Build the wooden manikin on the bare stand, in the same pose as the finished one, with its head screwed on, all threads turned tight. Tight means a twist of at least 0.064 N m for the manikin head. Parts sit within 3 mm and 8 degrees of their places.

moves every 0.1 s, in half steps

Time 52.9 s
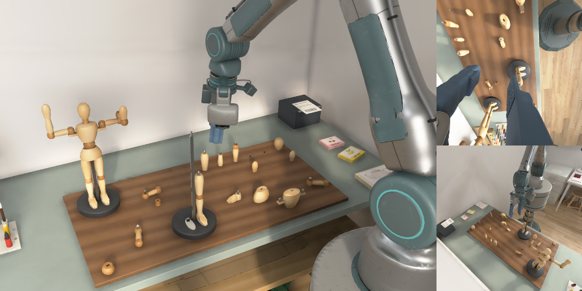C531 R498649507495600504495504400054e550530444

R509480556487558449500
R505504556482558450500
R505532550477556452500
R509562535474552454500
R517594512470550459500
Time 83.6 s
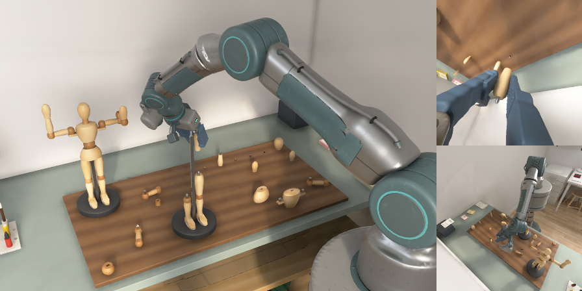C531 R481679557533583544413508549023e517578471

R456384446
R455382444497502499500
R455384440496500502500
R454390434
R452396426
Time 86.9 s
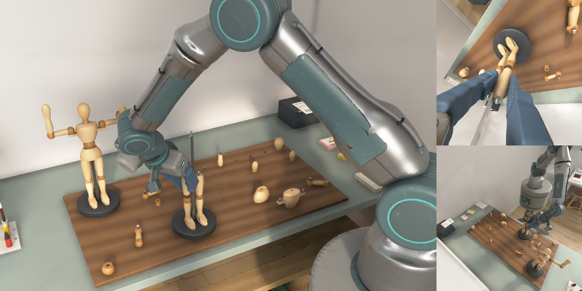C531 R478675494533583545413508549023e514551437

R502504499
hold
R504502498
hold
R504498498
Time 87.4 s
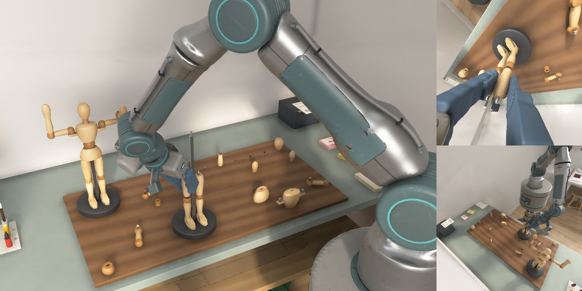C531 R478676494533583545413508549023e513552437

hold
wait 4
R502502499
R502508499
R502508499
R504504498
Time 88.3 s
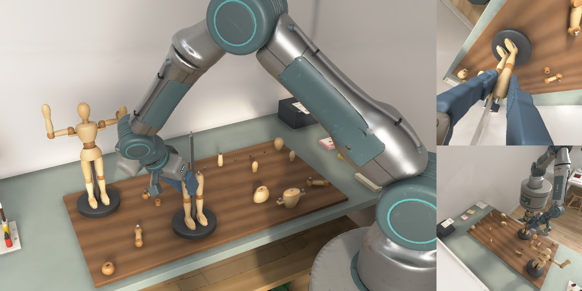C531 R478678494533583545413508549023e512553437

R504500498500500500500
hold
hold
R502498499500500500510
R502498499500500500508
hold
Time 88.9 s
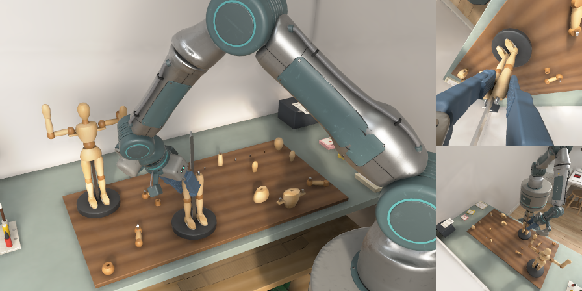C531 R478678494534583545413509549032e512553438

hold
hold
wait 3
R496486493
R489472487
R483450475
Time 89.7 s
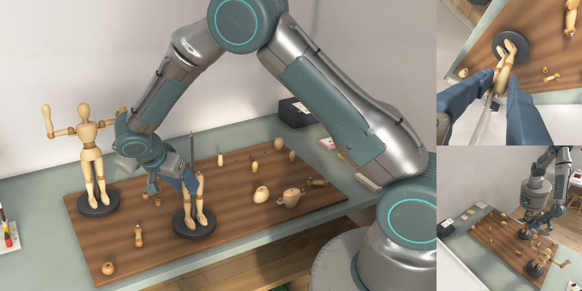C531 R476675493533583545413509549031e512552436

R486434467498498501500
R502420468491492504500
R525416474484488508514
R551406481477482513500
R566398482472480515500
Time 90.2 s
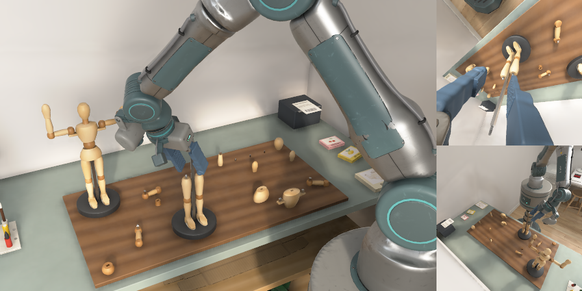C531 R481654486523590538408508538045e527537430

R575406489466482516500
R577426500459488517500
R578458518451496518500
R578486534446504523500
R579520551441514526500
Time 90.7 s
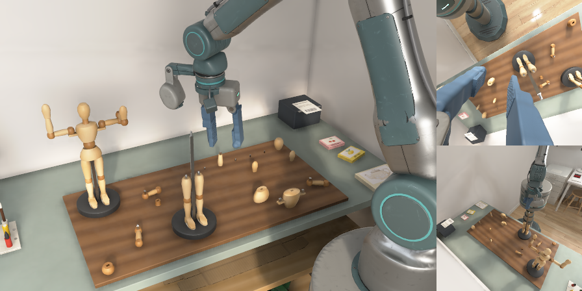C531 R500642489505600500405504531045e552525431

R576544562442522529500
R571564568447526529500
R567574570455526529500
R561582571465524525500
R557586570473522522500
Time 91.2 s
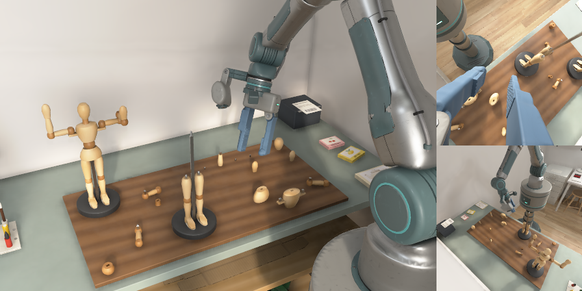C531 R517660507477590462413499550045e558539462

R552592570478522519500
R548594569484522516500
R543594567489520512500
R540588562491518511500
R535578554493516510500
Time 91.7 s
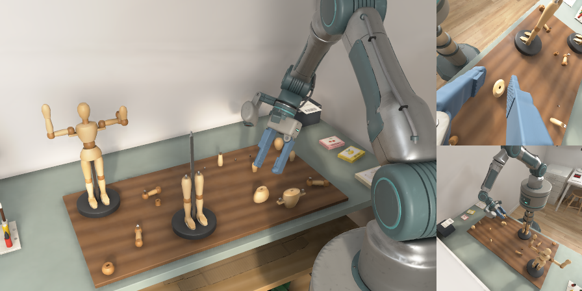C531 R528684525458579456424496565045e566562487

R527568545495512509500
R512558524497508505500
R497548505500506503500
R489534493
R489520491
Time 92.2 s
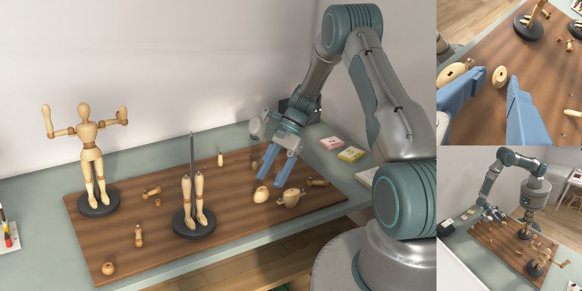C531 R529697529452576456428494569045e570576495

hold
hold
hold
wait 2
R497498497
R496498495
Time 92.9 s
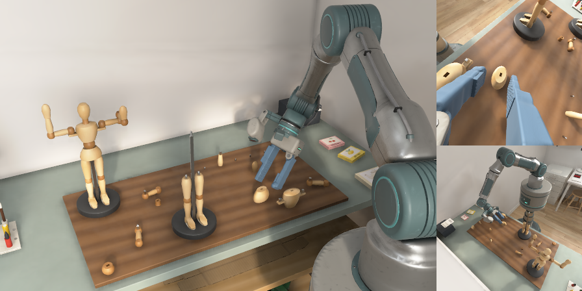C531 R528698529452577457428494569045e569577495

hold
hold
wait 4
R496508493500504500500
R490520485500506500500
R484530479
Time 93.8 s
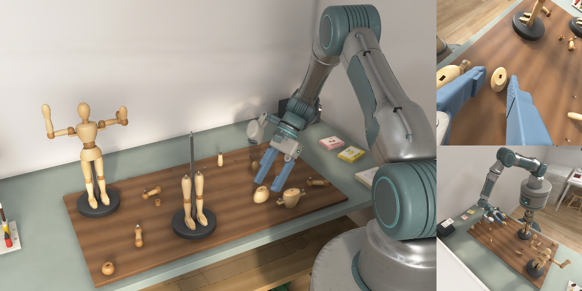C531 R527700527452576457429495571045e568577495

R481530479500502500500
R487524482
R491514487
R496504493
hold
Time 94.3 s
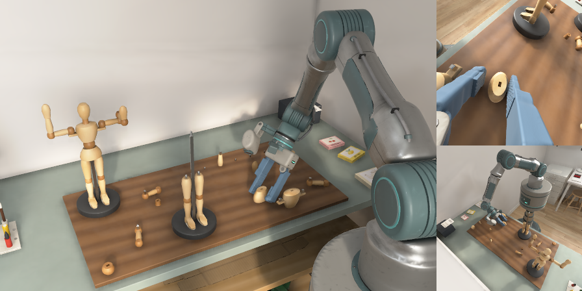C531 R524705524451576458430495571045e566580496

hold
R501498499500500500486
hold
hold
hold
R499496499
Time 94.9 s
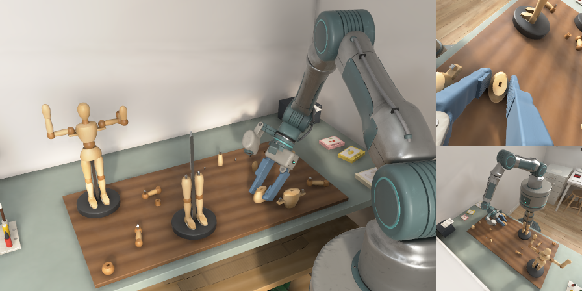C531 R524705524451576458430495571035e566580496

R499486499
R499472499
R500458497
R500452497
R500460497
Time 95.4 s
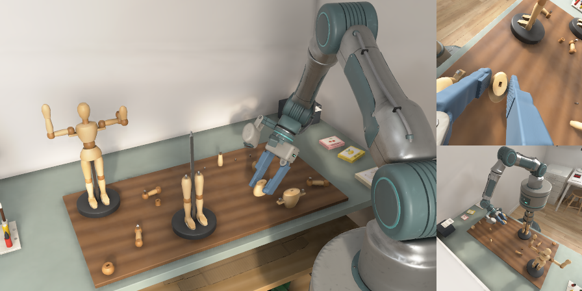C531 R524699524451577458430495571035e566574494

R500474497
R500488497
hold
hold
R495484494500502500500
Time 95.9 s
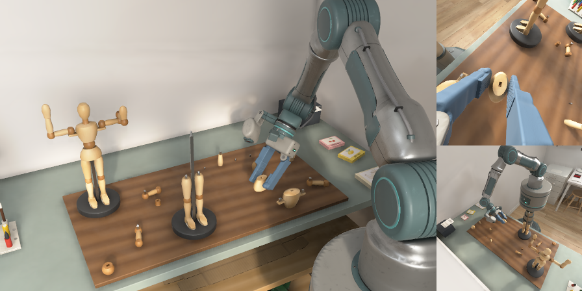C531 R524695524451576458430495571035e567572493

R485468489
R471440481500504500500
R458418470500508500500
R450396465500510500500
R445388462500508500500
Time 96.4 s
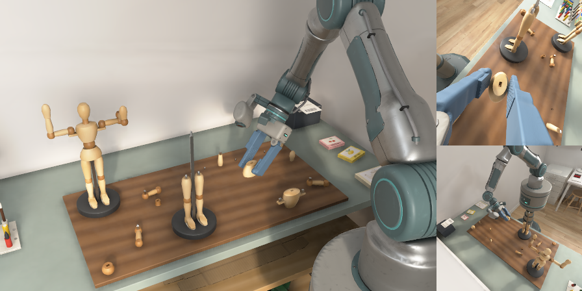C531 R515677518449577461435495575035e564559483

R443386461499508501500
R444386461499510501500
R443386461499510501500
R442386460499510502500
R440388460499510502500
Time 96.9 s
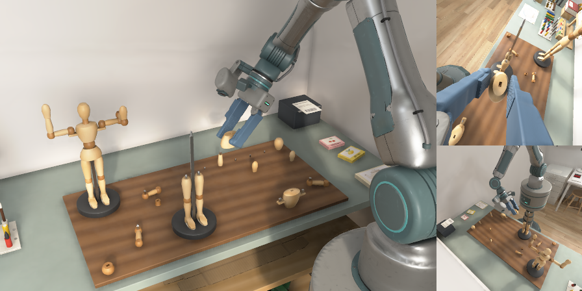C531 R500649508446577466441495581035e561540464

R438392459499512502500
R437404461499514502500
R437422461499514502500
R441446466499516502500
R446468469499516502500
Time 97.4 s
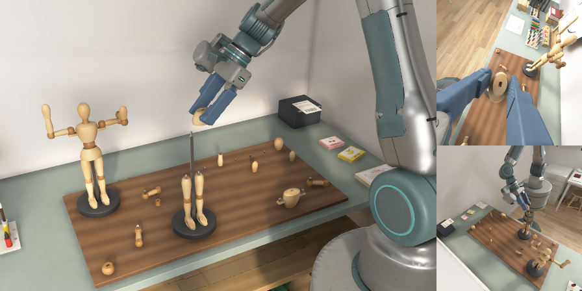C531 R484630499442577473452495588035e560529447

R458490476499514502500
R469502482500510500500
R485512490500506500500
R496514495
hold
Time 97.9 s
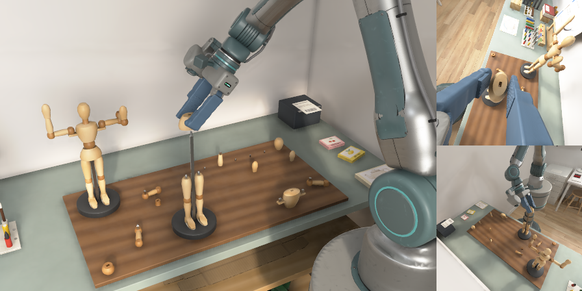C531 R478632496440576476458495591035e558528444

hold
hold
hold
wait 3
R505498498
hold
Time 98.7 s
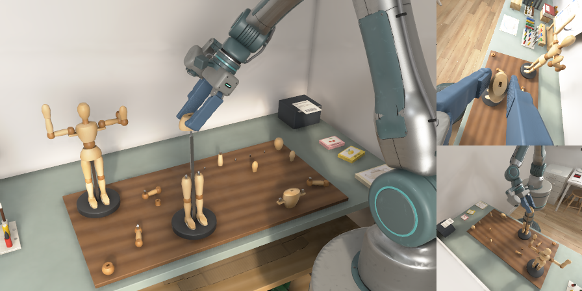C531 R478632496440576476458495591035e558529445

hold
hold
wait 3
R502504496
R503510495501500503500
R503510495
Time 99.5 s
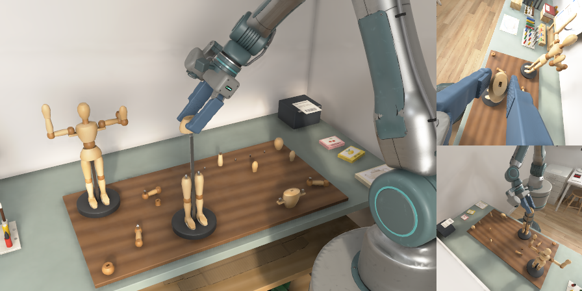C531 R478633495439576476458495591035e557529445

R502504496
R501502498500498500500
R501504498
R503502499
hold
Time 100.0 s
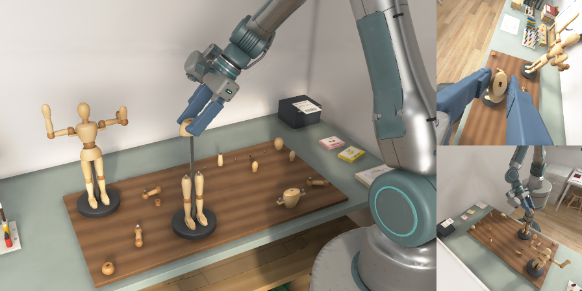C531 R478635495439576476457495590035e557529446

hold
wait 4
R504502497500502500500
R504508497
R501514498
R501520498
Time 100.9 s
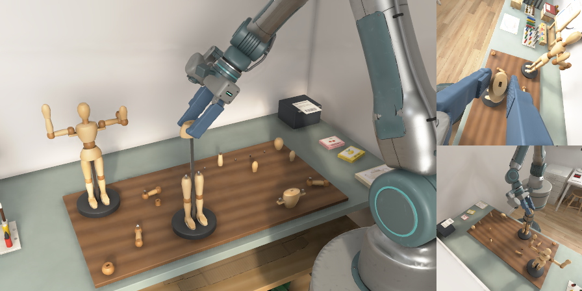C531 R478637495439576476458495591035e556530446

R503534499
R504548497
R504560497
R501564498
R503564499
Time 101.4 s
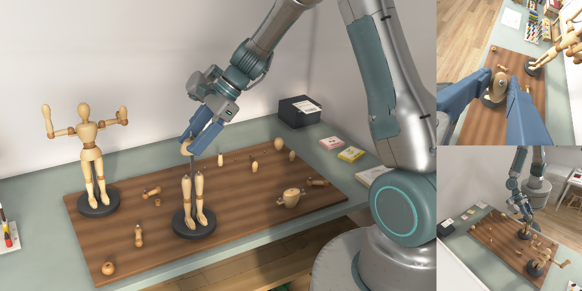C531 R478649495439576476458495591034e553534453

R504562497501500498500
R504556497
R504546497
R504534497
R504524497
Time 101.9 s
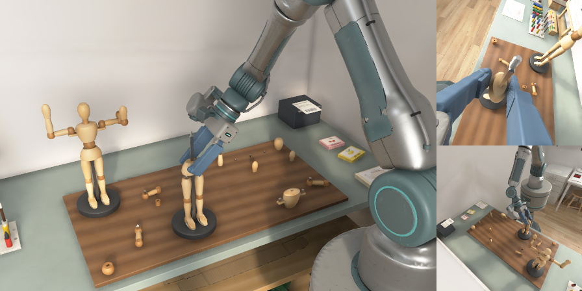C531 R478663495440576476458495591034e549540460

R504516497
R504512497
R504506497
hold
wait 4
R504500497500500500510
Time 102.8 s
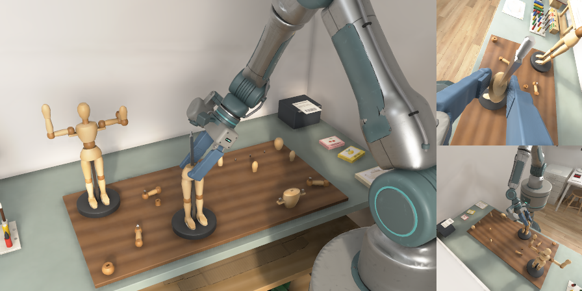C531 R478666495439576476458495591034e548542461

R504500497500500500508
hold
hold
R502498496
hold
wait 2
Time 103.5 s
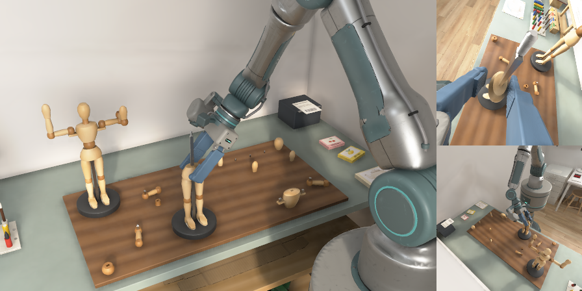C531 R478666496440576476458495591042e548542461

R501482498
R500466500
R498442499501500498500
R491432495503498495500
R471436487509496487500
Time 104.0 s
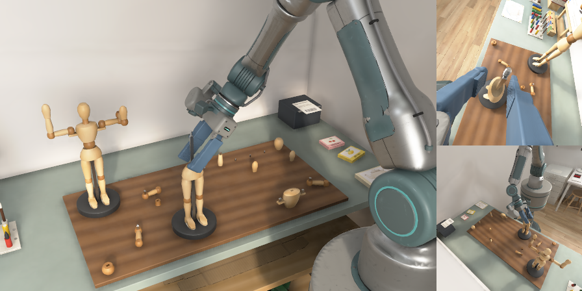C531 R477657495441577477458495590042e550537456

R452452475514492478497
R432468466519490469500
R423482457520490463500
R418508445525490461500
R421536433527492460500
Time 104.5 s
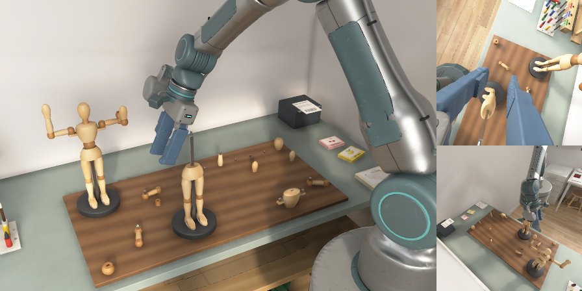C531 R461651487466593487449493586039e539535443

R427564425526494462500
R433578423525494466500
R441586422522496471500
R446590424521496473500
R450590426520496472500
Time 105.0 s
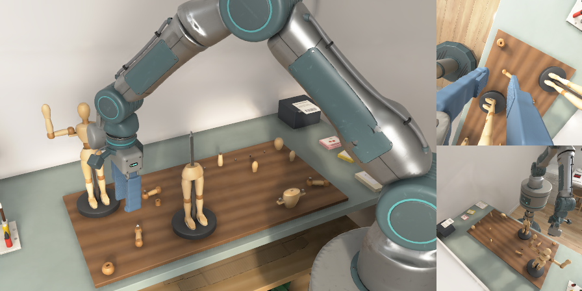C531 R443671468495600507442492581039e515548433

R451588428519496474500
R455578435518498479500
R465570447516498482500
R479560465512498487500
R492556481506498492500
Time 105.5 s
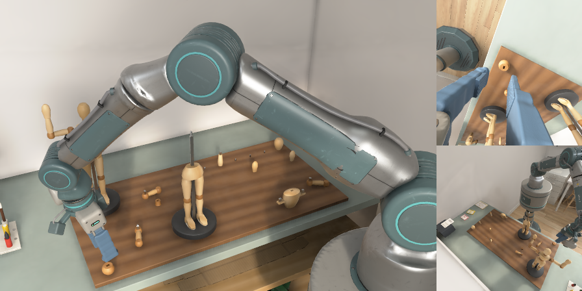C531 R432691454514597521439492579039e495569423

R499540494
R504524501500500500500
R503508502
hold
hold
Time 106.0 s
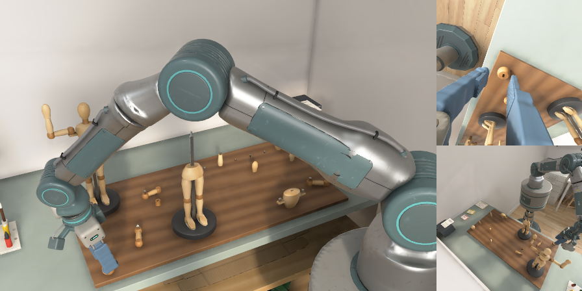C531 R432698453516596522438492578039e493574423

hold
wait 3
R506510505
R509524512
R512536514
R510536510
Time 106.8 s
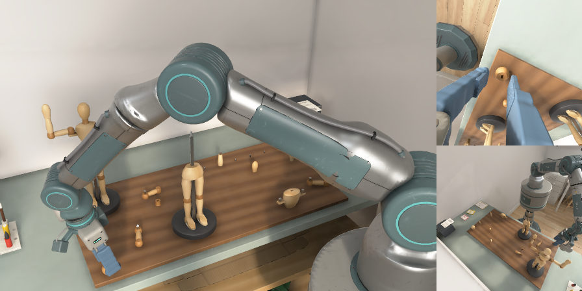C531 R433702455516596522439492578039e492577425

R509530504
R507518500
R506508499
hold
hold
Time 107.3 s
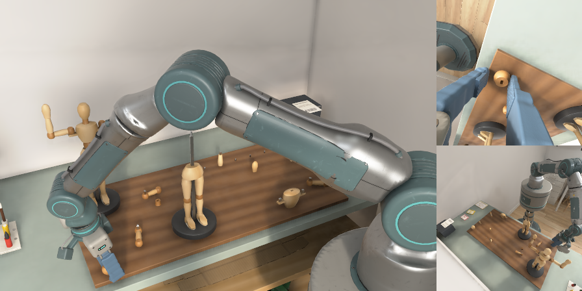C531 R434707456516596522438492578039e491579426

R503496500502500501485
hold
R501496498500500500500
hold
hold
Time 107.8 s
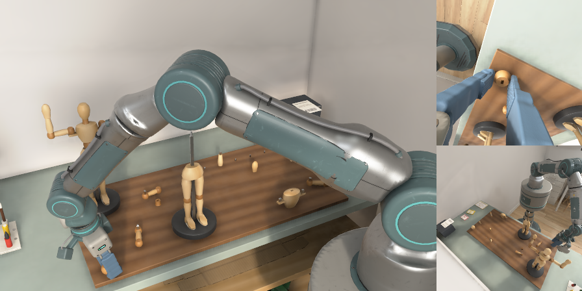C531 R434707456516596523438492578029e491579425

R504498498
R504496498
R503484500
R501472498
R501458498
R501452498
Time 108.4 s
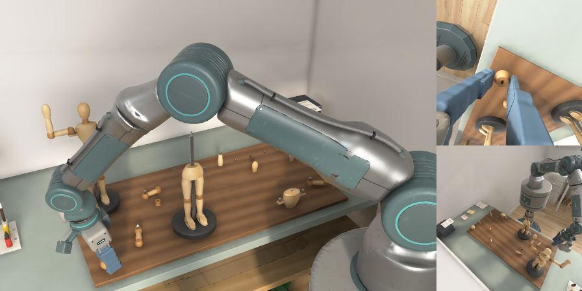C531 R434702456515596523438491578029e492576425

R503458500
R503474500
R503488500
hold
hold
hold
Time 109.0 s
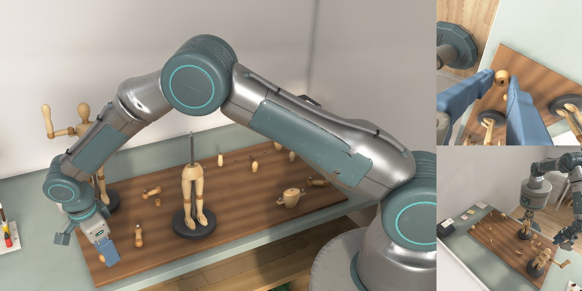C531 R434697456516596523438492578029e494573425

R511484506
R522466514
R538438529499502502500
R553416543499504502500
R562400554
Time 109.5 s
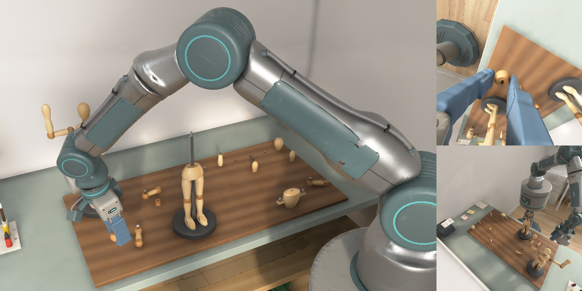C531 R442684463515597522440491579029e501563427

R567394557500504500500
R569392558500504500500
R569390558501504498500
R570390557501504498500
R570390557500506500500
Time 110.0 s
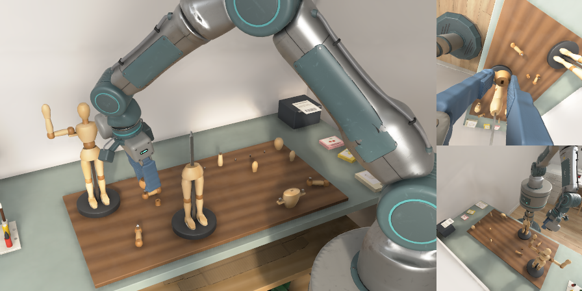C531 R459657478515597521442491581029e519543431

R570392556500506500500
R570394557500506500500
R567404554501508498500
R564414551501510498500
R556436542501514498500
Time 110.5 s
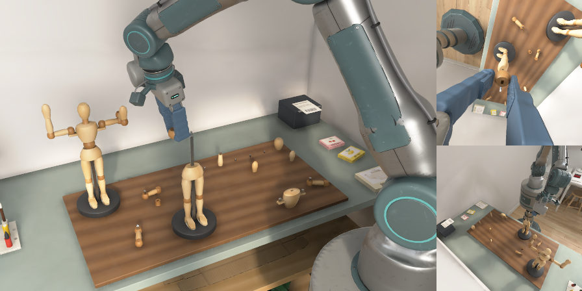C531 R476634492515597520448491585029e537532432

R548456536503516499500
R540482527504518498500
R533500519502518496500
R522512511502514496500
R511516505
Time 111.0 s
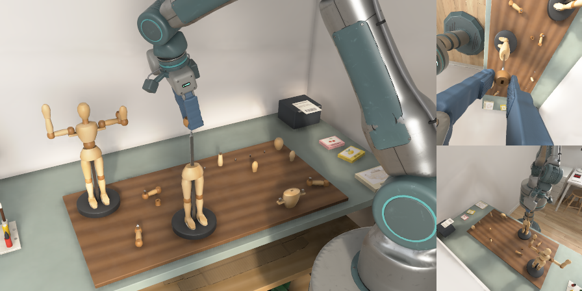C531 R484632498520596519460490591029e540531434

hold
R502502496
hold
R503498497
hold
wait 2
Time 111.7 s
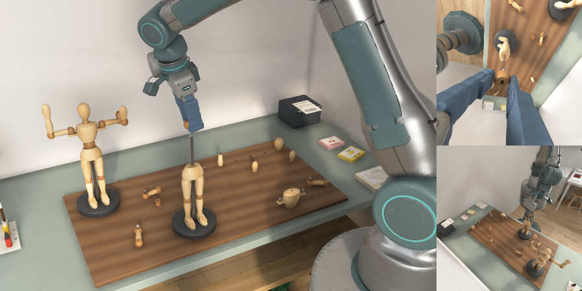C531 R484633498520596519460490591029e540531434

hold
R504502500
R507508499
R507510499
R505506498
R503504499
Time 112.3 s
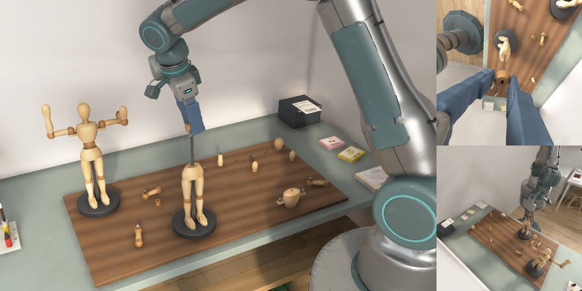C531 R484635498520596519460490591029e540531435

R503502499
hold
hold
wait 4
R501504498
R501510498
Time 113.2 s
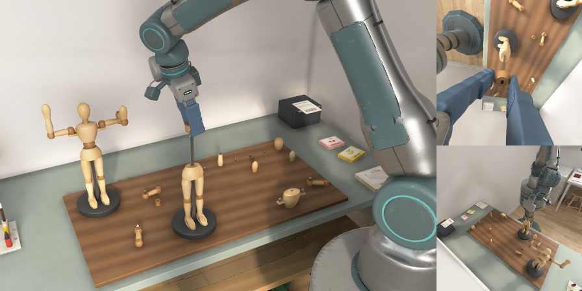C531 R484636498520596519460490591029e539532435

R503514499501500498500
R503518499
R503532497
R503546497
R503556497
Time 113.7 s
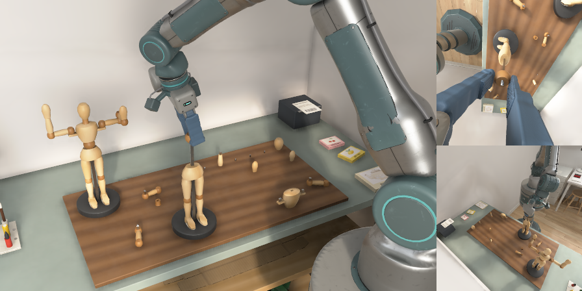C531 R484644498521596519460490591029e536534437

R503560499
R503554499
R503544497
R503530497
R503522497
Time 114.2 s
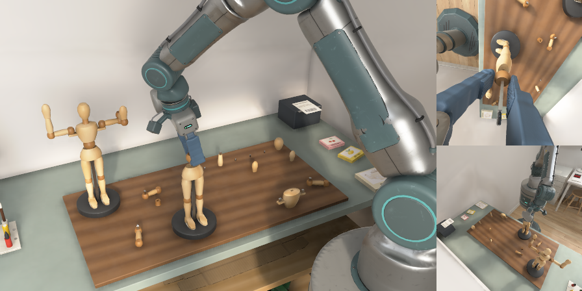C531 R484657498521596519460490591029e532538440

R503514499
R503512497
hold
hold
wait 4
R503498499500500500510
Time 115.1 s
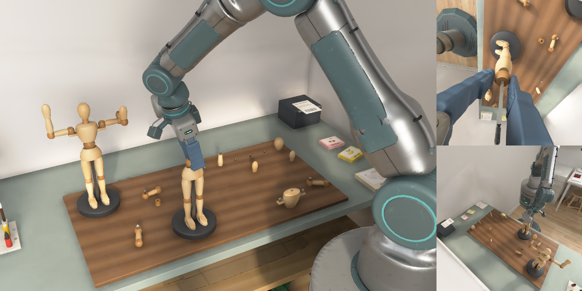C531 R484660498521596519460490591029e531539441

R503498499500500500508
hold
hold
R503498497
hold
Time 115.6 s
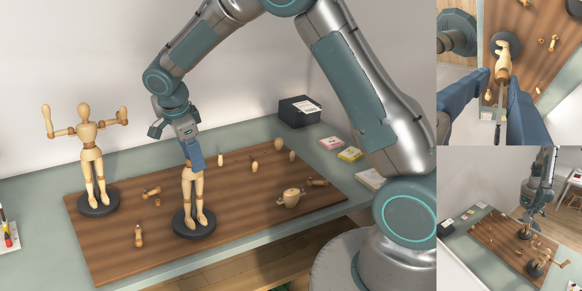C531 R484660498521596519460490591037e531539441

hold
hold
hold
R503486499
R504472502
R506456502499500502500
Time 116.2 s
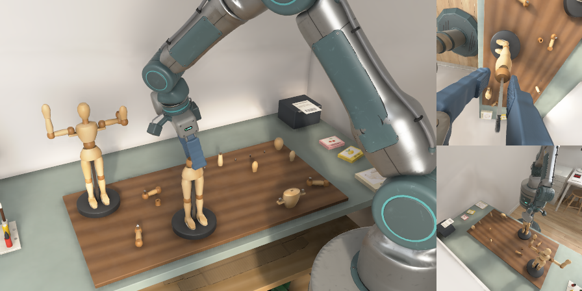C531 R484657498521596519460490591037e532538441

R509452504498500504500
R523466512497500507500
R543486522494498510508
R570506535489496517500
R590518544486496522500
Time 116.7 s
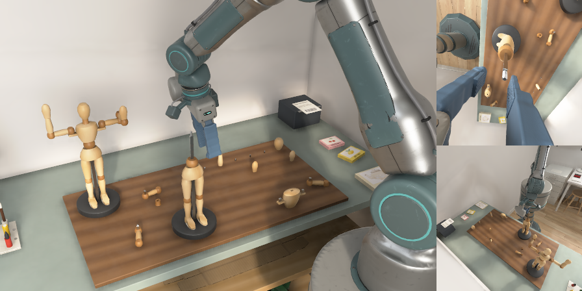C531 R494653504511598513459492591045e541534441

R605528550484494526500
R608536548485494524500
R609546541486492520500
R608556533488492516500
R607564527489492514500
